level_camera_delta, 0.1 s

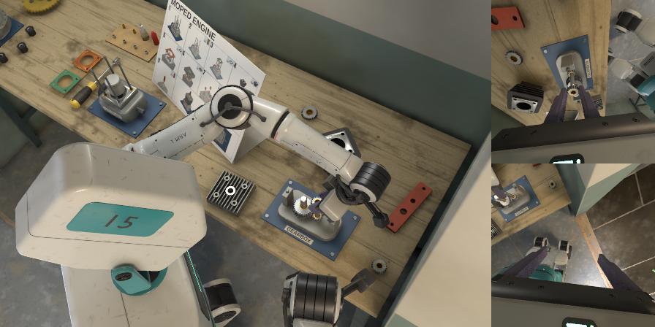R 20 911 171, 0 100 0, 35 0 -93, 128. L 59 1079 510, -33 90 28, -65 0 -76, 31. Base. Camera 1202, -9 86 50, 99 11 0

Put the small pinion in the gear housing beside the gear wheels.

L501503499500498500469 B500500500
